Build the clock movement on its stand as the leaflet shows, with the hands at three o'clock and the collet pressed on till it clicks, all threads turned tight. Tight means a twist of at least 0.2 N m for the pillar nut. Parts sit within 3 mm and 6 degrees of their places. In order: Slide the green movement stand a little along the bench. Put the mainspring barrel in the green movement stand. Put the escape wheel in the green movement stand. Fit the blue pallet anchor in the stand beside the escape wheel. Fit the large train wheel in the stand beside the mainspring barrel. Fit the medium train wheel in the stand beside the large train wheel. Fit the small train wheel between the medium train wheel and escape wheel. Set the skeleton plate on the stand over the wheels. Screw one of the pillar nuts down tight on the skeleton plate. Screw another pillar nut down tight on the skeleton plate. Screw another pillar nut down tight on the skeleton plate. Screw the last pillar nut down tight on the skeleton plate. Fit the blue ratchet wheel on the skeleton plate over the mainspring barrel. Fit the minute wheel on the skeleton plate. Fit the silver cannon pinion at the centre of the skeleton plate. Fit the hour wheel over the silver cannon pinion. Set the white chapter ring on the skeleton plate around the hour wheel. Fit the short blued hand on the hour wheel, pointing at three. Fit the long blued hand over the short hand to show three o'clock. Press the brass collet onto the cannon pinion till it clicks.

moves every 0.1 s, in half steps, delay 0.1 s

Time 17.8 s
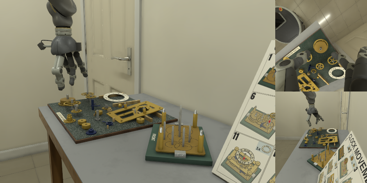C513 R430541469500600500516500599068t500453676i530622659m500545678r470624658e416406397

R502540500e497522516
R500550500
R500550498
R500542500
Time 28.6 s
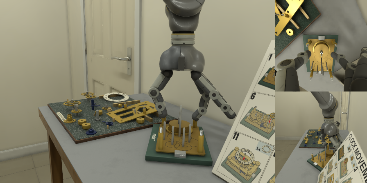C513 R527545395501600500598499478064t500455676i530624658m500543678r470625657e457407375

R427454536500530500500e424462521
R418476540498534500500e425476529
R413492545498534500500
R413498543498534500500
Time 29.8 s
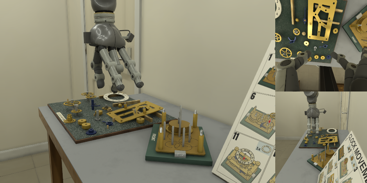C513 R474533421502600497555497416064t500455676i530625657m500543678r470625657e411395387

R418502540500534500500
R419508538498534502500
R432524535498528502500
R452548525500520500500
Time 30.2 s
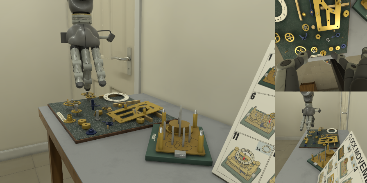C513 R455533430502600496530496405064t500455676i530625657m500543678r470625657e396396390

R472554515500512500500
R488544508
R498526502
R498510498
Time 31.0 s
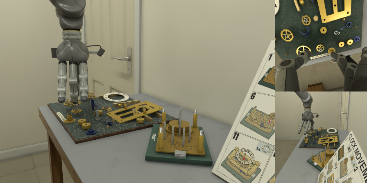C513 R448545434501600495521495402064t500455676i530625657m500543678r470625657e393404396

hold
hold
R500502498t500508500m500491500
Rt500512500m500488500
R500504500t500512500m500488500
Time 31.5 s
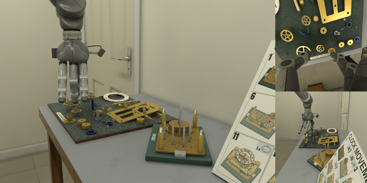C513 R448545434501600495521495402057t500458676i530625657m500539678r470625657e393404396

Rt500512500m500487500
R500504500t500512500m500489500
Rt500503500i500499501m500496499
R500504498t500507498i500495504m500490497r500497502
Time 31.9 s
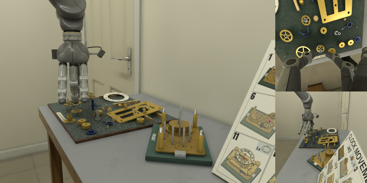C513 R448546434501600495521495402028t500472676i530625657m500524678r470625657e393405397

R500504500t500501500i500501500m500498500r500500499
R500504500t500506499i500498501m500492498r500498502
R502506500t500501501i500503498m500502501r500502498
R502516498t500502499i500501500m500496499r500500501
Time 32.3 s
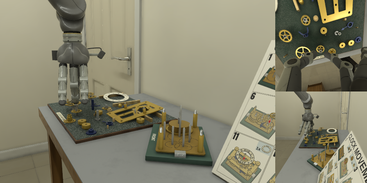C513 R448547434501600495521495402018t500476675i530623658m500518677r470624657e393405397

R500528500t500506498i500494505m500491497r500496503
R500526500t500500501i500500499m500502501r500503497
R500516500t500499501i500502498r500503497
R500508498
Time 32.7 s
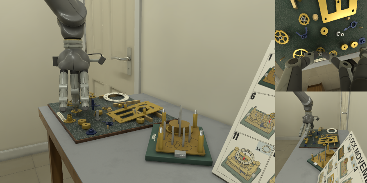C513 R448552434501600495521495402016t500478675i530623658m500518677r470624658e395408400

hold
R500500500
Rm500501500
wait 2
Rt500504500m500496500
hold
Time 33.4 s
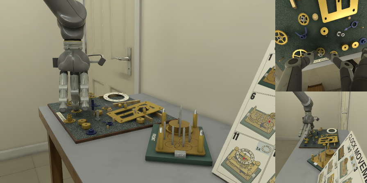C513 R448553434501600495521495402020t500477676i530625657m500521678r470625657e395408400

Rt500504500m500496500
Rt500504500m500495500
Rt500504500
Rt500504500m500495500
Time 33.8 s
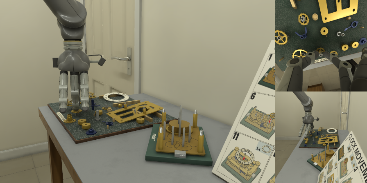C513 R448553434501600495521495402011t500481676i530625657m500516678r470625657e395408400

Rt500504500m500495500
Rt500501500m500497499
Rt500503498i500496504m500493496r500496504
Rt500506497i500493506m500489495r500493506
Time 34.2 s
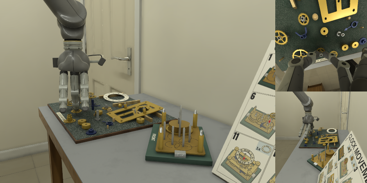C513 R448553434501600495521495402006t500483676i530625657m500513678r470625657e395408400

R500494500t500507497i500493506r500493506
R500484500t500507497i500492506r500492506
R500468498i500492506r500492506
R500452498i500492506m500490496r500492506
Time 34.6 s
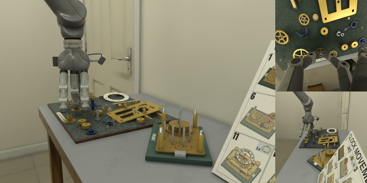C513 R448551434501600495521495402005t500484675i530617663m500512677r470617663e394407399

R500446500i500492505r500492505
R500456500i500492505r500492505
R500474500i500492505r500492505
R500490500i500492504r500492504
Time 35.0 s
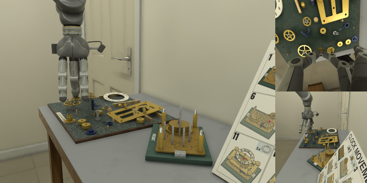C513 R448541434501600496521496402005t500484675i530607670m500512677r470607670e392401394

hold
hold
R510498492500502500500i500495502r500495502
R522494482
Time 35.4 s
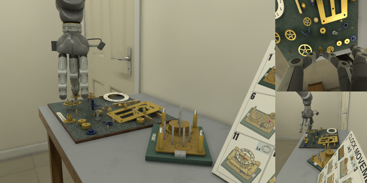C513 R448540434501600495521495402005t500484675i530599674m500512677r470599674e392401393

R542488466500504502500
R557484451498508502500e530490494
R569482441498508502500e536488493
R575482436500508500500e543486488
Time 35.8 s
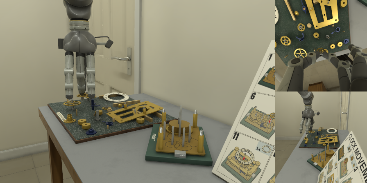C513 R456537427500600495517495402005t500484675i530595676m500512677r470595676e397399392

R577482434500508500500
R577480432498508502500
R577478434498508502500
R578480437498510500500
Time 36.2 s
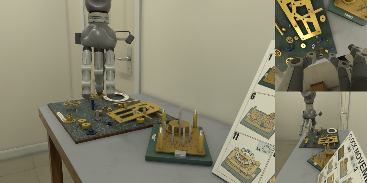C513 R473533412499600494511494401005t500484675i530595676m500512677r470595676e407396389

R579480435498510500500
R577480434498508500500
R577482434498508502500
R576480436498508502500
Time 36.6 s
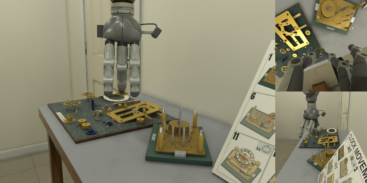C513 R490529398498600493504493400005t500484675i530595676m500512677r470595676e418395387

R577480434500508500500
R575482436500508500500
R567484442498508500500
R559486451498508500500
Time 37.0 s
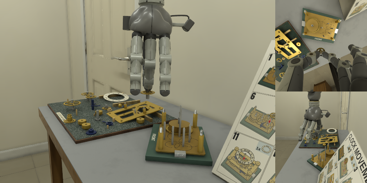C513 R509524382497600493497493400005t500484675i530595676m500512677r470595676e433397383

R549496461
R537508467500504500500
R522518480
R510522492
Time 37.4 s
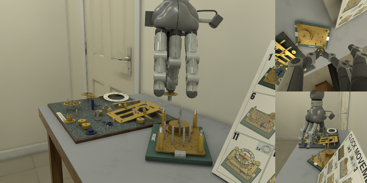C513 R518524374496600492494492401005t500484675i530595676m500512677r470595676e439399382

R502514498
hold
R500500500
hold
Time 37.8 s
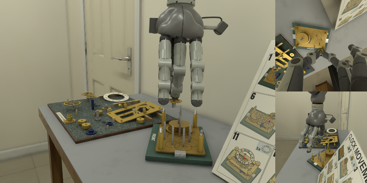C513 R520527373496600492493492401005t500484675i530595676m500512677r470595676e442401382

hold
hold
hold
R500508500
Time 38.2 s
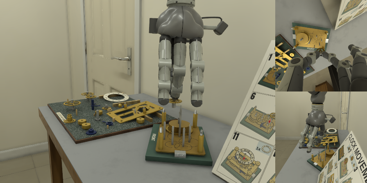C513 R520527373496600492493492401005t500484675i530595676m500512677r470595676e442401382

R500518500
R500528500
R500536500498500500500
R500538500
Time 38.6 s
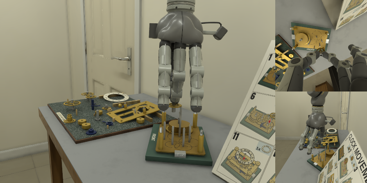C513 R520531374496600492493492401005t500484675i530595676m500512677r470595676e443403383

R502534500
R500526498
R498518500
R500522500
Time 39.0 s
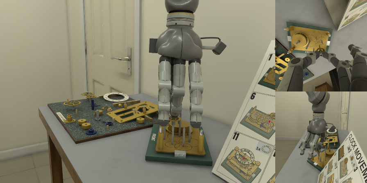C513 R520538373496600491493491401005t500484675i530595676m500512677r470595676e446407385

R500530500
R500536500
R500536500
R500530500
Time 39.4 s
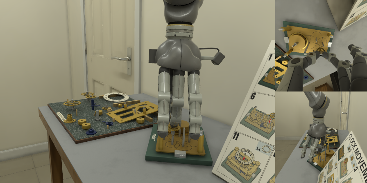C513 R520544374496600491493491401005t500484675i530595676m500512677r470595676e448410387

R500524500
R500514500
hold
hold
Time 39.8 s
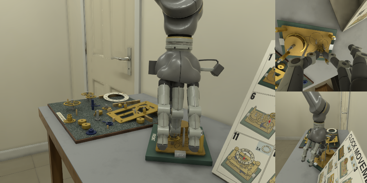C513 R520550374496600491493491401005t500484675i530595676m500512678r470595676e450414388

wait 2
Rt500503499m500495498
Rt500499500m500499500
Rt500498500m500501500
Rt500497500m500503500
Rt500497500m500503500
hold
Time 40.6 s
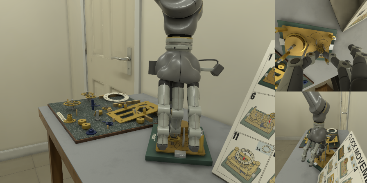C513 R520550374496600491493491401009t500482675i530595676m500514678r470595676e450413387

Ri500511494m500503500r500511494
Ri500517491r500517491
R498494498t500499500i500517490m500502500r500517490
R500480498i500515490r500515490
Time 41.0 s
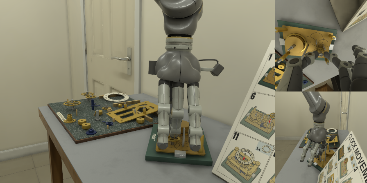C513 R520550374496600491493491401014t500480675i530607670m500518678r470607670e450413387

R500464502i500513490r500513490
R495448503i500510492r500510492
R487446514502494500500i500507495r500507495
R476458530502486500500
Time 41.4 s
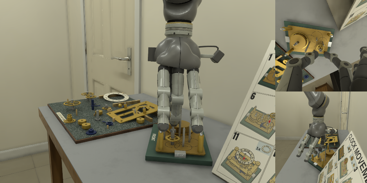C513 R519541374497600492494492401015t500479675i530622659m500519678r470622659e447409386

R464478548500478500500
R453494562500472500500
R444502572500468498500
R440504573500466498500
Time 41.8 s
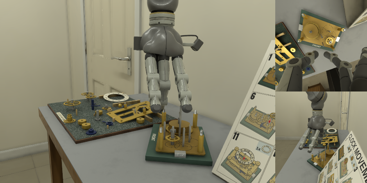C513 R509537388499600492515492401016t500479675i530625657m500519678r470625657e436402387

R437502577502464500500
R439502579502464500500
R439504577500466500500
R437504577500466500500e456500515
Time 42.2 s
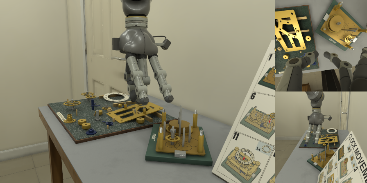C513 R497537403501600493538493408016t500479675i530625657m500519678r470625657e428400388

R437502577502464500500e459500512
R439504577502464500500
R439504577502464500500
R439502577502464500500
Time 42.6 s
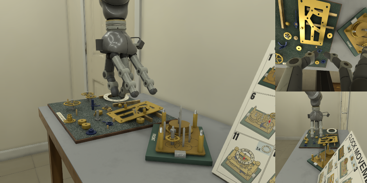C513 R481538422503600494565493424016t500479675i530625657m500519678r470625657e417400392

R439502577502466500500
R439504577502466500500
R440504573502466502500
R445502568502468502500
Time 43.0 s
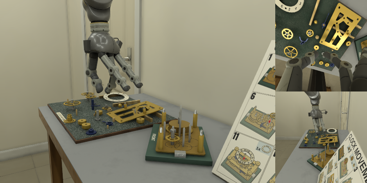C513 R469539437504600496580494441016t500479675i530625657m500519678r470625657e412401394

R453506560502474500500
R464514548502478500500
R473524533502484500500
R489528516502492500500
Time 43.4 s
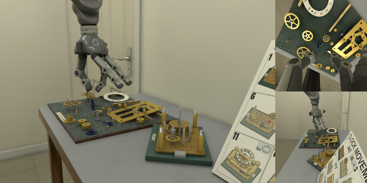C513 R460541449504600497591495458016t500479675i530625657m500519678r470625657e408404397

R495522505
hold
hold
hold
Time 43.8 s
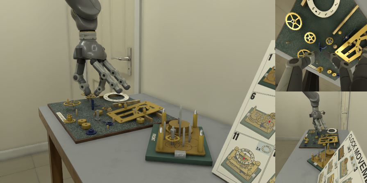C513 R459545451504600498591495460016t500479675i530625657m500519678r470625657e408407399

hold
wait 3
R500508498t500497500m500502500
R502518498
R502528498m500502500
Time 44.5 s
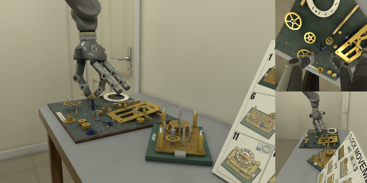C513 R459546450504600498591495459018t500478675i530625657m500519678r470625657e409407399

R500532500
R500526500
R500516500
R500508500
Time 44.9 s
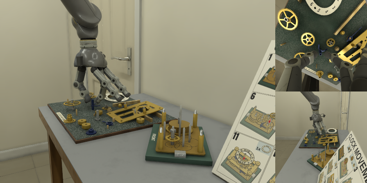C513 R459552450504600498591495460021t500477675i530625657m500521678r470625657e410411401

hold
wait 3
Rt500504500m500495500
hold
Rm500495500
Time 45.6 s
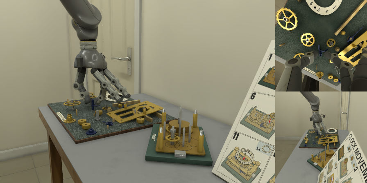C513 R459553450504600498591495460019t500477675i530625657m500520678r470625657e410411402

Rt500504500m500495500
Rt500504500m500495500
Rm500495500
Rt500504501m500495500
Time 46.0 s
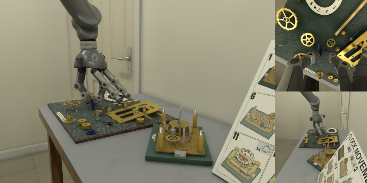C513 R459553450504600498591495459008t500482675i530625657m500513678r470625657e410411402

Rt500499500m500498499
Rt500503499i500498502m500494497r500498502
Rt500505497i500493506m500491495r500493506
R500494498i500493506m500492497r500493506
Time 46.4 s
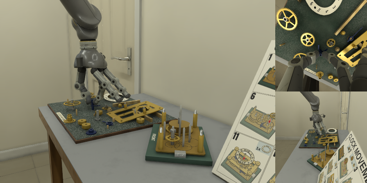C513 R459553450504600498591495459005t500482676i530624657m500511678r470624657e410411402

R500484498t500506498i500492506m500492497r500492506
R500468500i500492506r500492506
R500450500i500492506r500492506
R500448500i500492505r500492505
